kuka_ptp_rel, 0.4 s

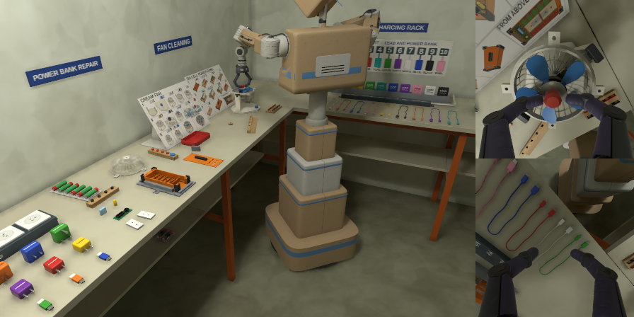R joints 114 43 -115 129 -73 8 84, 310 -280 1047, 0 0 -100, 1 100 0, 52, tips 0 -35 146, 0 34 147. L joints 100 15 -126 52 -68 27 -129, 512 285 1004, 0 0 -100, 19 -98 0, 32, tips 0 24 130, 0 -24 131. Torso joints 613. Base. Camera -1593 913 1587, 86 -23 -46, -28 -96 -4

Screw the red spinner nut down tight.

R: PTP_REL {A1 -0.29, A2 -0.03, A3 -0.12, A4 -0.05, A5 0.13, A6 -0.34, A7 -0.04}
L: PTP_REL {A1 -3.14, A2 0.02, A3 7.63, A4 -5.45, A5 -5.86, A6 -4.52, A7 42.08}
L: GRIP(31.5)
SET_torso({t1 1.8})
